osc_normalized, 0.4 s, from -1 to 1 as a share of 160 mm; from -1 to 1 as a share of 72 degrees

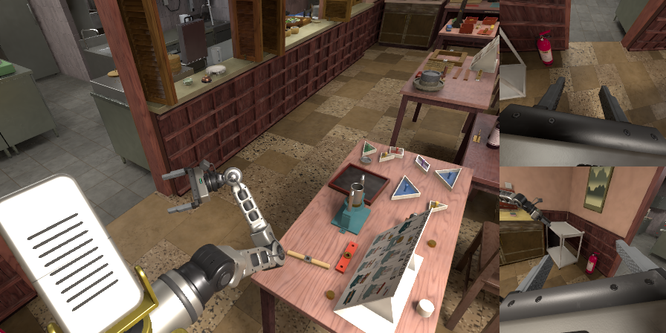R 352 -308 400, 54 84 -7, 79 -47 40, 110. L 454 289 255, 76 -20 -62, -25 -97 0, 60. Base. Camera -333 2 1009, 57 -56 -60, -73 -68 -6

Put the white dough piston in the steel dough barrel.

[-0.002, -0.005, 0.002, 0.000, 0.000, 0.000, -1.00, 0.003, -0.009, 0.001, 0.000, 0.000, 0.000, -0.09, -0.147, -0.006, 0.029]
